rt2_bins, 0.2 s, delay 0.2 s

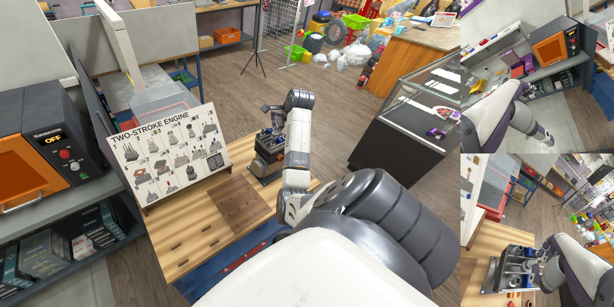R 447 -642 274, -1 -1 -100, 82 -57 -1, 7, tips 18 31 107, 18 63 108, 6 43 74, -10 40 65, -21 39 60. L 395 467 514, 0 -17 -98, -100 -1 0, 96, tips 15 12 123, 21 -106 124, 4 -106 125, -13 -107 122, -28 -104 102. Base. Head -44 47. Camera 107 -55 825, 49 -48 -73, -70 -72 0

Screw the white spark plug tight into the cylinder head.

0 129 128 127 128 128 207 236 128 128 128 128 128 128 128 128 128 128 128 128 128 128 128 128 128 128 128 128 128 0 128 128 128 128 128 128 128 128 128 128 128 128 128 128 128 128 128 128 128 128
